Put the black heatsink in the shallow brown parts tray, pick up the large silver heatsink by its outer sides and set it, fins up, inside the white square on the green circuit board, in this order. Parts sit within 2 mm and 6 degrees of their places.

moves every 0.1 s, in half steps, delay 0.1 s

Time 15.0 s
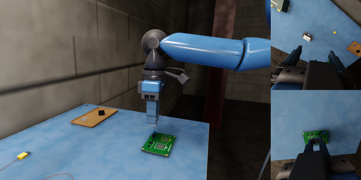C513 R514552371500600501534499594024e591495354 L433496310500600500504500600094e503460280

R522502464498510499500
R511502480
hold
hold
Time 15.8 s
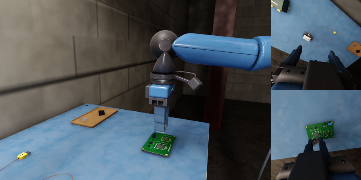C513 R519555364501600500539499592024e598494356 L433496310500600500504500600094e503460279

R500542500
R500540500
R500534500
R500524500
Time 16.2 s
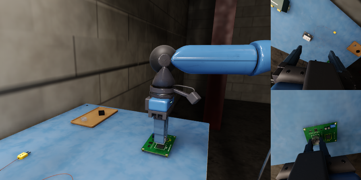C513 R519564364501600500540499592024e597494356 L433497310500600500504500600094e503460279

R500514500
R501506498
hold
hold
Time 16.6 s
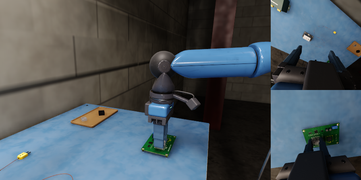C513 R519567364501600500540499592024e597494356 L433496310500600500504500600094e503460279

hold
R502500501500500500519
hold
hold
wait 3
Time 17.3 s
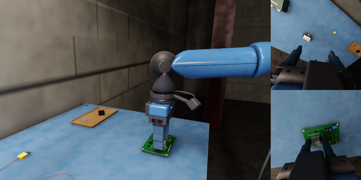C513 R519567364501600500540499592043e597494356 L433496310500600500504500600094e503460279

R500488500
R500464500
R500442500
R500424500
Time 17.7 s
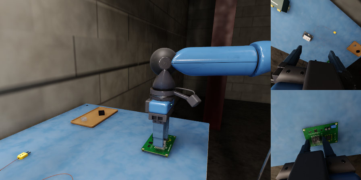C513 R519561364501600500540499592043e598494356 L433497310500600500504500600094e503460279

R500424500
R500438500
R500462500
R500484500
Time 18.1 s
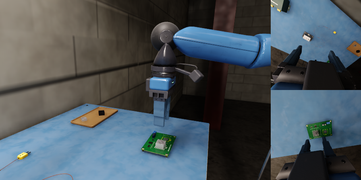C513 R519546364500600500540499592043e598494356 L433496310500600500504500600094e503460279

hold
hold
hold
hold
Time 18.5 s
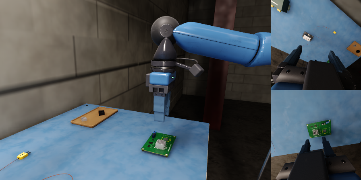C513 R519546364501600500540499592043e598494356 L433497310500600500504500600094e503460279

hold
hold
hold
hold
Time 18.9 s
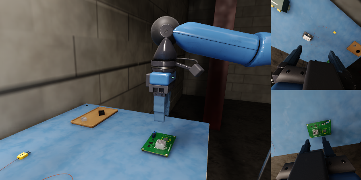C513 R519546364501600500540499592043e598494356 L433496310500600500504500600094e503460279

hold
hold
hold
hold
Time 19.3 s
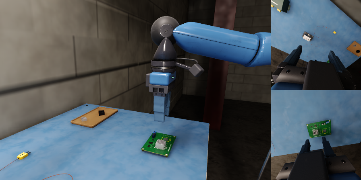C513 R519546364501600500540499592043e598494356 L433496310500600500504500600094e503460279

done
